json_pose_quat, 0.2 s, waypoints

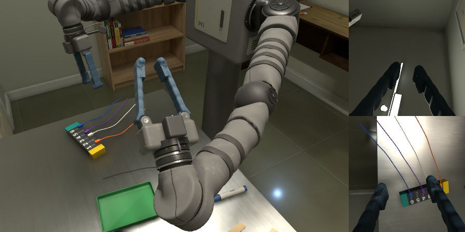R 562 -103 165, -4 23 -97, -9 97 24, 70. L 592 334 429, -30 -79 53, 95 -23 19, 24. Camera 844 733 700, -47 -61 -64, -79 61 0
{"right": {"position": [0.562, -0.103, 0.165], "rotation": [0.013, 0.045, -0.992, -0.119], "gripper": 0.070}, "left": {"position": [0.592, 0.334, 0.429], "rotation": [0.576, 0.427, 0.226, -0.659], "gripper": 0.024}}

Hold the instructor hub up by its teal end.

{"right": {"position": [0.595, -0.105, 0.146], "rotation": [0.040, -0.177, -0.975, -0.130]}, "left": {"position": [0.606, 0.273, 0.371], "rotation": [0.444, 0.537, 0.406, -0.591]}}
